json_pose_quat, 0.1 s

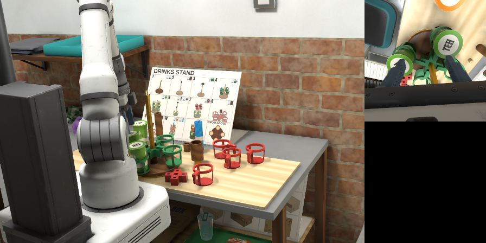R 445 251 177, 10 -8 -99, 88 47 6, 75. Camera -750 -794 714, 78 54 -32, 54 -84 -8
{"arm": {"position": [0.445, 0.251, 0.177], "rotation": [0.064, 0.513, 0.856, -0.006], "gripper": 0.075}}

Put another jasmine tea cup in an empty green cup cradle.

{"arm": {"position": [0.481, 0.306, 0.184], "rotation": [0.098, 0.431, 0.897, -0.019]}}
